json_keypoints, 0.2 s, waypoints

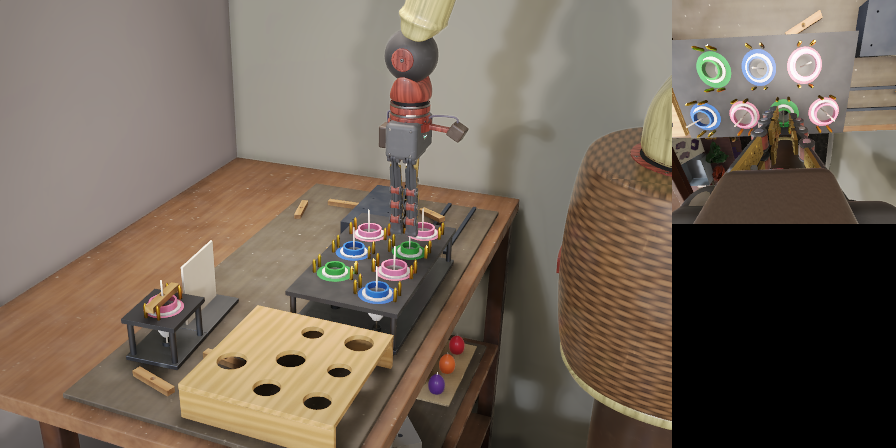R 458 -14 136, -1 0 -100, 0 -100 0, 16. Base. Camera 89 1158 687, 36 -84 -41, -92 -39 0
{"arm": {"points": [458.9, -14.3, 256.3, 457.6, 3.8, 136.4, 457.6, -32.2, 136.3]}, "base": [0.0, 0.0, 0.000]}

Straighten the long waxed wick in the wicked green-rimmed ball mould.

{"arm": {"points": [459.0, -15.5, 249.3, 458.3, 3.5, 129.5, 458.4, -32.5, 129.2]}, "base": [0.4, -0.9, -0.001]}
